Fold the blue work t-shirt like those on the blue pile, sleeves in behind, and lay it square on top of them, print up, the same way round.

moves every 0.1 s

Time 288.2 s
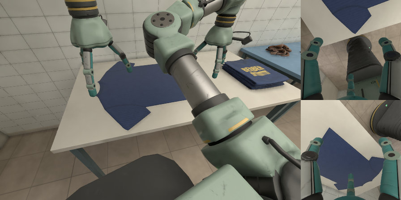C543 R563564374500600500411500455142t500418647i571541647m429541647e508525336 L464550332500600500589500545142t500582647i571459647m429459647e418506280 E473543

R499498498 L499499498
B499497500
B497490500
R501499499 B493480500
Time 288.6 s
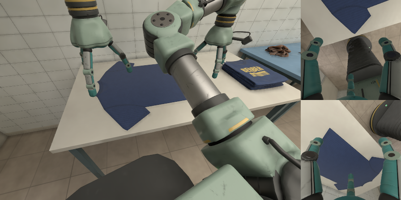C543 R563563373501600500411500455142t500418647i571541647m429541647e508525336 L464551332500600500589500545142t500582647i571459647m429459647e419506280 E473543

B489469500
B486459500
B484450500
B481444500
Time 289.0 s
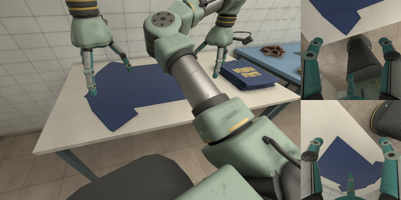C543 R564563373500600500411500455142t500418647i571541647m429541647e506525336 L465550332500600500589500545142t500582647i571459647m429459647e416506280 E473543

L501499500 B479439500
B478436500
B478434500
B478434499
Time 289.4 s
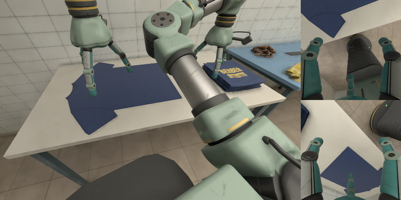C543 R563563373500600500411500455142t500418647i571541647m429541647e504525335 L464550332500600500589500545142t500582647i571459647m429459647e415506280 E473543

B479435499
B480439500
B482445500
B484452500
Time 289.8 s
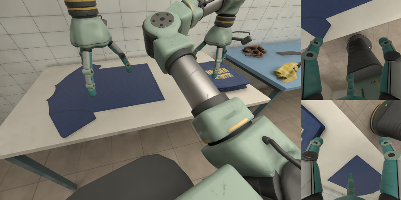C543 R563564373500600500411500455142t500418647i571541647m429541647e504525335 L464550332500600500589500545142t500582647i571459647m429459647e414506279 E473543

B487461500
B490470500
B493481500
B497491500
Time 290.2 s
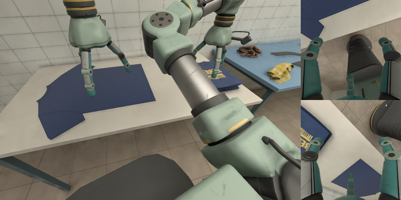C543 R562564373500600500411500455142t500418647i571541647m429541647e506525335 L463550332500600500589500545142t500582647i571459647m429459647e416506280 E473543

hold
hold
hold
hold
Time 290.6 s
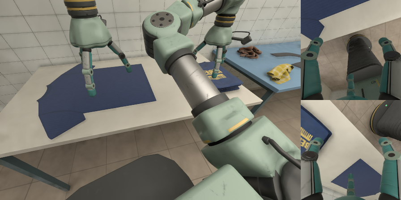C543 R563563374500600500411500455142t500418647i571541647m429541647e508525336 L464550332500600500589500545142t500582647i571459647m429459647e419506280 E473543

hold
hold
hold
hold
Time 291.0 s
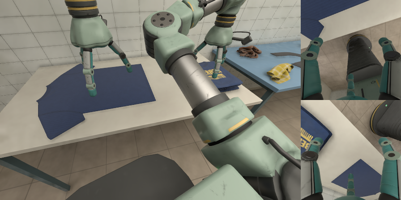C543 R563564374500600500411500455142t500418647i571541647m429541647e508525336 L464550332500600500589500545142t500582647i571459647m429459647e418506280 E473543

L499499498 E501500
E516502
E543506
E570509
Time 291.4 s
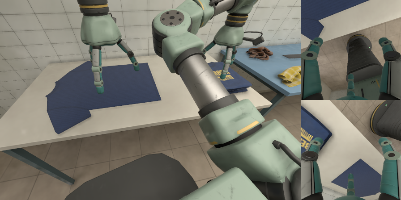C544 R575563368500600500407500463142t500418647i571541647m429541647e517524335 L473550334500600500593500537142t500582647i571459647m429459647e423506287 E478544

E581510
E567508
hold
hold
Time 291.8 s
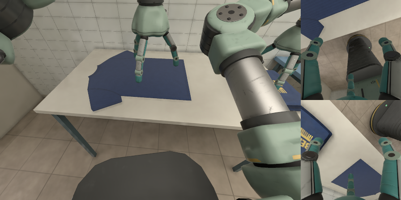C546 R608563344500600500401500488142t500418647i571541647m429541647e543524327 L501550338500600500599500512142t500582647i571459647m429459647e440505306 E494546

hold
hold
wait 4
R501498498500501499500
R502498497499501498500
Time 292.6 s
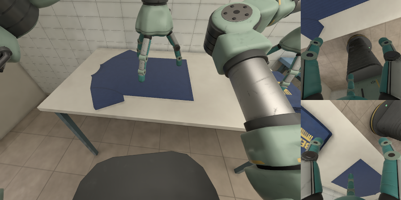C546 R610563342500600500401500490142t500418647i571541647m429541647e544524327 L502550338500600500599500511142t500582647i571459647m429459647e441505307 E494546

R505497495498503497500
R507497494497504496500
R509496493496505494500
R511495491495506492500
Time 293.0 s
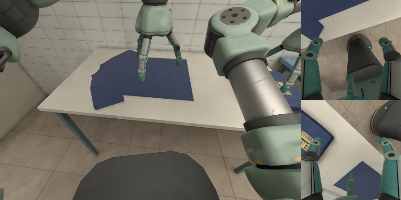C546 R612562341505600496400504494142t500418647i571541647m429541647e545526327 L502550338500600500599500511142t500582647i571459647m429459647e441505307 E494546

R513493490494507490500
R515491489493509489500
R516489488493510487500
R517488487492511485500
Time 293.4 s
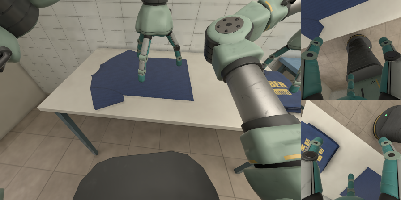C546 R618560337517598487402517503142t500418647i571541647m429541647e546530329 L502550338500600500599500511142t500582647i571459647m429459647e441505307 E494546

R517486486492511483500
R516483486491512482500
R515480486490513480500e509529506
R513477487490513477500
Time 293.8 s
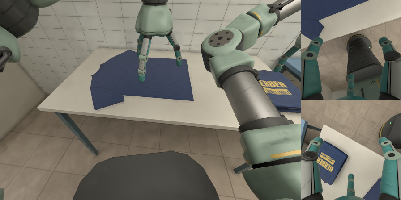C546 R625554332535590473409539514142t500418647i571541647m429541647e548538331 L502550338500600500599500511142t500582647i571459647m429459647e441505307 E494546

R511475489489513475500
R508473491489513473500
R504470493489513471500
R499468496489513469500
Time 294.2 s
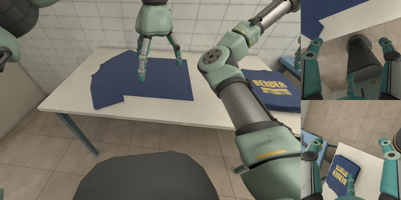C546 R629545329555570455430568520142t500418647i571541647m429541647e551550332 L502550338500600500599500511142t500582647i571459647m429459647e441505307 E494546

R494467499489511467500
R487467504489510465500e510542498
R481468509489508463500
R474470514489507461500
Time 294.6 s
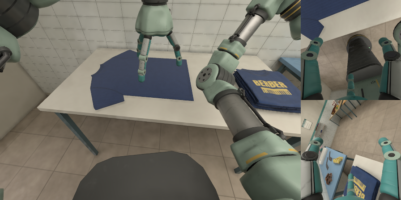C546 R626532330571536440467593517142t500418647i571541647m429541647e554564332 L502550338500600500599500511142t500582647i571459647m429459647e441505307 E494546

R468474518488505459500
R462477521487503458500e514545490
R457481521486502459500e519545487
R455485520484502460500e525542485
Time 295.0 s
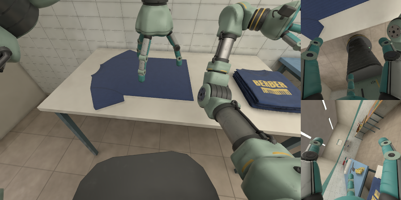C546 R614523337575488434518598502142t500418647i571541647m429541647e558580328 L502550338500600500599500511142t500582647i571459647m429459647e441505306 E494546

R455489515481504461500e533540482
R457492510478508463500e543537478
R459495503476514465500e556530475
R462499497476520469500e564522471
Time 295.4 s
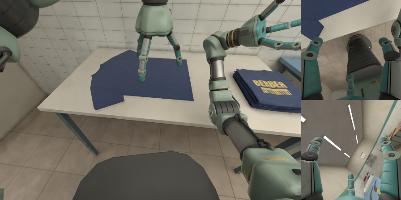C546 R598519342553441439559577476142t500418647i571541647m429541647e573594321 L502550338500600500599500511142t500582647i571459647m429459647e441505306 E494546

R465504494478525472500e568513468
R468510492481527474500e567506465
R470518492483528475500e565500463
R471527493484528474500e564495459
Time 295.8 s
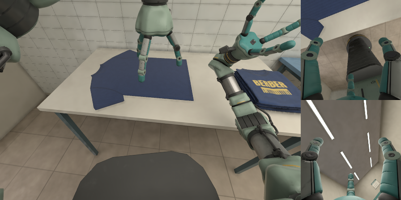C546 R584522341511415448567545440142t500418647i571541647m429541647e597598309 L502550338500600500599500511142t500582647i571459647m429459647e441505307 E494546

R473536494485528474500e560490457
R475545493487528473500e557485455
R477553491489527471500e552480455
R477563486491524468500e548474456
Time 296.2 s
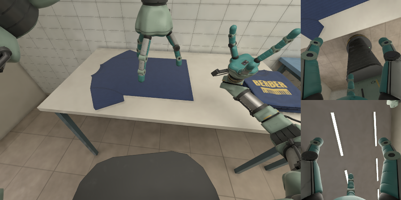C546 R574537339467411468551512415142t500418647i571541647m429541647e618593292 L502550338500600500599500511142t500582647i571459647m429459647e440505307 E494546

R473571481494517463500e539471463
R464575476499507459500e526473477
R455572476503495458500e509481498
R450563480505486459500e496487516
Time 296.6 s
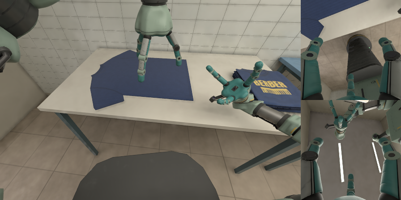C546 R561564333426436477539488409142t500418647i571541647m429541647e629584282 L502549338500600500599500511142t500582647i571459647m429459647e440505307 E494546

R450554487506481461500e486492529
R454547493507480462500e480492536
R458542499507481462500e476491539
R464539503508484462500e476486538
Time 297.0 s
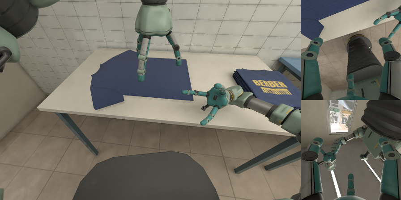C546 R544584329414477455550473418142t500418647i571541647m429541647e624581293 L502550338500600500599500511142t500582647i571459647m429459647e440505307 E494546

R470537508509487461500e475481538
R477535513510490461500
R483531518511493462500
R489528522512495463500
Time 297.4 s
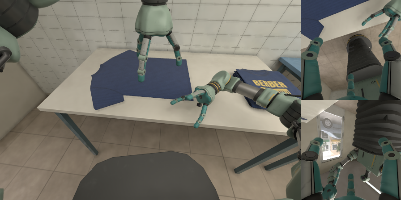C546 R536597332420517443547460421142t500418647i571541647m429541647e615574305 L502550338500600500599500511142t500582647i571459647m429459647e441505307 E494546

R494523526513498464500
R499518530514500465500
R504513533515502467500
R507508535515503469500
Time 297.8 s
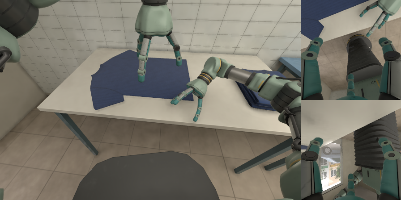C546 R536608343440562449528456415142t500418647i571541647m429541647e608564314 L502550338500600500599500511142t500582647i571459647m429459647e441505307 E494546

R510502536515504471500
R511497536516505473500
R512493536516505475500
R513489534516506477500
